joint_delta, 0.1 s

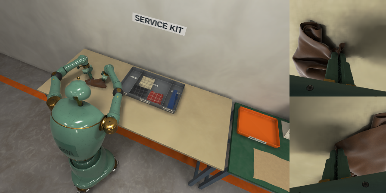R joints 107 -11 -77 39 121 -91 -24, 653 133 23, 3 43 -90, -99 -13 -10, 3. L joints 107 42 -79 71 145 -119 -11, 625 261 23, -13 -30 -94, 98 12 -17, 3. Torso joints 148. Base. Camera -350 -621 1287, 60 17 -78, 36 -93 7

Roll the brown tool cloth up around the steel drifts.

R497507498515494508504502 L499500500500498502499502 B500500500
